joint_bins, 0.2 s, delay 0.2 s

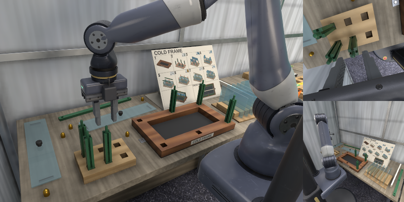R joints -57 33 78 0 69 58, 321 404 188, 0 0 -100, -2 -100 0, 35. Torso joints 535. Base. Camera -154 569 504, 74 -49 -46, -53 -85 6

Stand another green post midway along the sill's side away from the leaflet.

128 137 135 128 113 128 82 128 128 128 128
